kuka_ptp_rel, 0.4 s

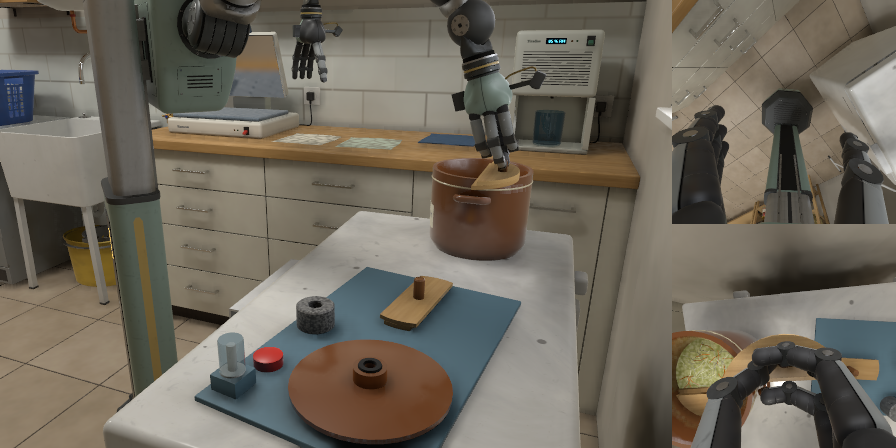R joints -12 132 -27 98 -35 18 -109, 439 -678 1073, 19 -23 -95, -76 -65 1, 12, tips 0 -15 145, 23 -18 118, 0 14 144, -23 -18 118. L joints 136 22 -107 119 -69 38 -82, 407 59 1179, 0 0 -100, 0 -100 0, 126, tips 0 76 145, 23 -74 147, 0 -74 147, -23 -74 147. Torso joints 785. Base. Camera -224 -1373 1269, 42 85 -32, 90 -44 0

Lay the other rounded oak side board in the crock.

R: PTP_REL {A1 -11.25, A2 1.77, A3 17.09, A4 -1.90, A5 -5.22, A6 -0.38, A7 5.86}
R: GRIP(0.0)
L: PTP_REL {A1 0.05, A2 -0.06, A3 0.11, A4 0.09, A5 0.00, A6 0.03, A7 0.18}
